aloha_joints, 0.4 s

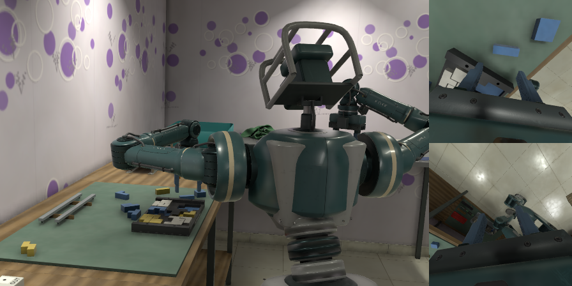R joints 114 64 -79 117 -64 113 -69, 341 -271 221, -1 0 -100, -78 -62 0, 57. L joints 88 50 -80 100 90 -99 53, 468 241 64, -1 0 -100, 6 -100 0, 66. Torso joints 260. Base. Camera -1118 485 499, 97 -20 -17, -20 -98 3
[1.532, 0.880, -1.403, 1.751, 1.578, -1.720, 0.927, 0.60, 1.992, 1.109, -1.377, 2.040, -1.109, 1.979, -1.198, 0.52, 0.260, 0.000, 0.000, 0.000]

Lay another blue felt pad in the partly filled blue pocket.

[1.518, 0.815, -1.415, 1.623, 1.538, -1.690, 0.949, 0.60, 2.001, 1.115, -1.398, 2.049, -1.112, 1.965, -1.202, 0.52, 0.264, 0.000, 0.000, 0.000]
